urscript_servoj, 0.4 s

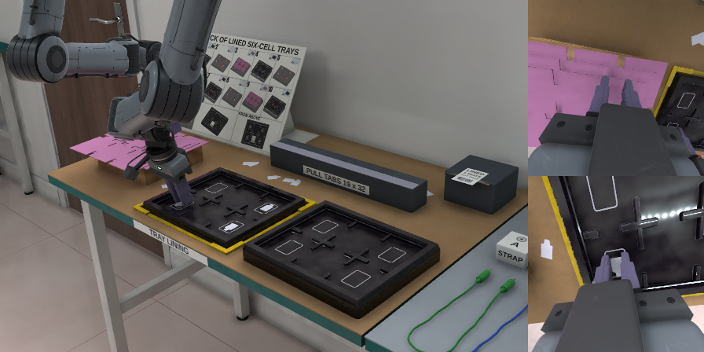R joints -21 -7 -67 71 56 -45 15, 120 85 19, 28 0 -96, -1 -100 0, 18. L joints -31 -10 17 114 -12 -69 -8, 268 299 100, 20 0 -98, 0 -100 0, 24. Torso joints 652. Base. Camera -727 -1087 732, 62 66 -42, 70 -71 -7
servoj([-0.3617, -0.1155, -1.1703, 1.2471, 0.9823, -0.7845, 0.2655]) # right
rq_move(205) # right
servoj([-0.5478, -0.1787, 0.2951, 1.9823, -0.2059, -1.2070, -0.1444]) # left
rq_move(189) # left
set_torso([0.652])
set_base([0.000, 0.000, 0.0000])

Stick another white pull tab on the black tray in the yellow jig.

servoj([-0.3619, -0.1169, -1.1679, 1.2429, 0.9784, -0.7816, 0.2679]) # right
rq_move(189) # right
